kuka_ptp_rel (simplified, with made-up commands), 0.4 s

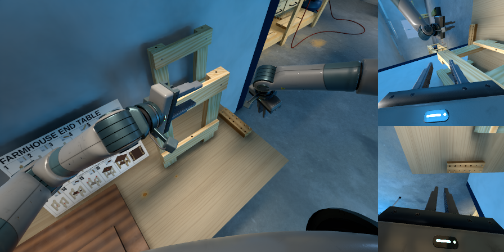R joints 79 53 -106 102 -123 79 -51, 600 -431 255, 15 -35 -92, 94 34 3, 19. L joints 42 21 -59 142 15 -76 125, 510 -91 512, 63 -69 -35, -18 31 -94, 54. Torso joints 904. Base. Head -9 54. Camera 128 -14 899, 57 -9 -81, -16 -99 0

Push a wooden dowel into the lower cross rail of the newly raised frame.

R: PTP_REL {A1 -7.93, A2 -8.55, A3 -2.85, A4 -15.07, A5 -8.72, A6 -7.62, A7 -2.33}
L: PTP_REL {A1 17.37, A2 1.71, A3 -2.00, A4 -13.29, A5 34.80, A6 3.20, A7 -23.67}
